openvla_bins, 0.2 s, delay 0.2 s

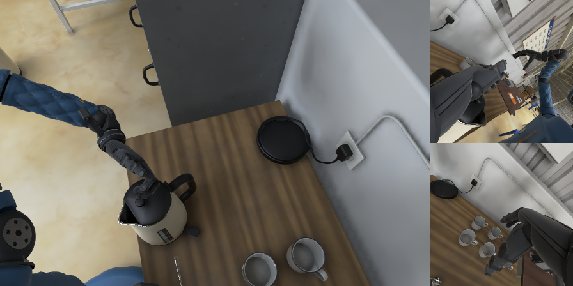R 44 263 413, 1 46 89, 96 -25 12, 96, tips 17 -13 122, 29 106 124, 6 107 125, -18 107 121. L -202 114 606, -10 88 -46, -99 -11 1, 0, tips 67 -95 79, 27 -81 105, 6 -85 111, -16 -79 106. Camera 874, -1 -46 -89

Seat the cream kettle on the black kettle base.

128 128 128 128 128 128 255 128 128 128 128 128 128 128 128 128 128 128 128 148 123 135 128 129 130 0 128 128 128 128 128 128 128 128 128 128 128 128
